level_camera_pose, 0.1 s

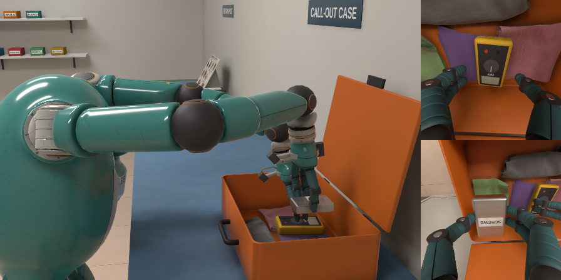R 224 427 1003, 14 99 2, -14 0 99, 51, tips 0 -35 145, 12 33 147, -12 33 146. L 237 538 1204, 25 97 -1, -5 3 100, 86, tips 0 52 145, 12 -50 146, -12 -51 147. Base. Camera 1419, 0 27 96, 100 1 0
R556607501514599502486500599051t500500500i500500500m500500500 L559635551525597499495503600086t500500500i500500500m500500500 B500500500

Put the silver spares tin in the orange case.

R556607501514599501486500599036t500516497i500489498m500487497 L558628553526597499498502600087
